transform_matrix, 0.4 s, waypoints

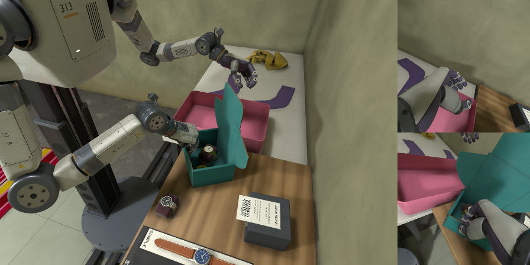R 393 21 878, -12 17 -98, 82 57 0, 0, tips 16 40 124, 20 52 125, 4 52 124, -12 51 122, -28 51 109. L 553 259 1023, 47 -67 -58, -82 -57 0, 34, tips 15 -22 124, 21 -71 126, 4 -71 125, -12 -72 122, -27 -73 109. Base. Camera 613 -511 1443, -23 71 -66, 95 31 1
right matrix: -0.555 0.823 -0.119 0.393 0.805 0.567 0.173 0.021 0.210 0.000 -0.978 0.878; gripper: 0.000; thumb: 0.016 0.040 0.124; index: 0.020 0.052 0.125; middle: 0.004 0.052 0.124; ring: -0.012 0.051 0.122; little: -0.028 0.051 0.109
left matrix: 0.332 -0.820 0.467 0.553 -0.474 -0.573 -0.669 0.259 0.816 0.000 -0.579 1.023; gripper: 0.034; thumb: 0.015 -0.022 0.124; index: 0.021 -0.071 0.126; middle: 0.004 -0.071 0.125; ring: -0.012 -0.072 0.122; little: -0.027 -0.073 0.109
base: 0.000 0.000 0.000

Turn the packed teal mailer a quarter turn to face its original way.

right matrix: -0.281 0.958 -0.061 0.400 0.936 0.287 0.204 0.045 0.213 0.000 -0.977 0.878; thumb: 0.018 0.059 0.115; index: 0.020 0.041 0.121; middle: 0.004 0.049 0.122; ring: -0.012 0.049 0.121; little: -0.027 0.050 0.109
left matrix: 0.331 -0.820 0.467 0.553 -0.474 -0.573 -0.669 0.259 0.816 0.000 -0.578 1.023; ring: -0.012 -0.071 0.122
